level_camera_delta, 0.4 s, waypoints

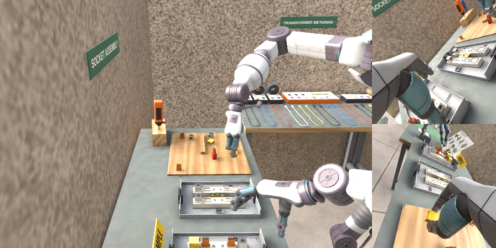R 198 656 1164, 0 100 1, -35 1 -94, 9, tips 21 38 153, 23 80 155, 9 55 83. L 204 622 708, -31 95 6, 80 30 -52, 119, tips 22 14 152, 30 -130 154, 6 -130 154. Base. Camera 1592, -1 41 91, 100 1 0

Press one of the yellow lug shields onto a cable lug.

R437487425500484499491t502513496i502488497m500500495 L499500499i500500500 B500500500
